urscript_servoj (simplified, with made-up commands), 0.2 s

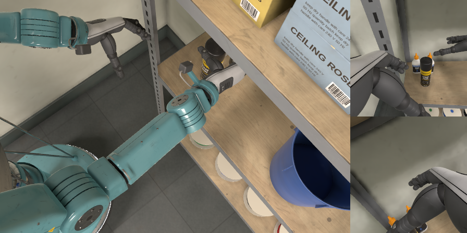R joints 34 5 -11 51 52 -12 32, 684 -158 303, 55 74 -39, 80 -60 0, 96, tips 15 -12 123, 21 106 124, 4 106 125. L joints 28 4 -49 99 -8 -74 88, 491 -42 332, 21 -52 -83, -92 -40 2, 96, tips 15 12 123, 21 -106 124, 4 -106 125. Torso joints 413. Camera 331 -404 1018, 20 25 -95, 78 -62 0
right: servoj([0.5983, 0.0936, -0.1967, 0.8874, 0.9118, -0.2105, 0.5598])
right: rq_move(0)
right: set_thumb([0.015, -0.012, 0.123])
right: set_index([0.021, 0.106, 0.124])
right: set_middle([0.004, 0.106, 0.125])
left: servoj([0.4814, 0.0675, -0.8549, 1.7223, -0.1354, -1.2854, 1.5412])
left: rq_move(0)
left: set_thumb([0.015, 0.012, 0.123])
left: set_index([0.021, -0.106, 0.124])
left: set_middle([0.004, -0.106, 0.125])
set_torso([0.413])

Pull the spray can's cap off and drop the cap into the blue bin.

right: servoj([0.5828, 0.0766, -0.1476, 0.9372, 0.8505, -0.2448, 0.5770])
left: servoj([0.4851, 0.0689, -0.8565, 1.7428, -0.1415, -1.2991, 1.5401])
set_torso([0.389])
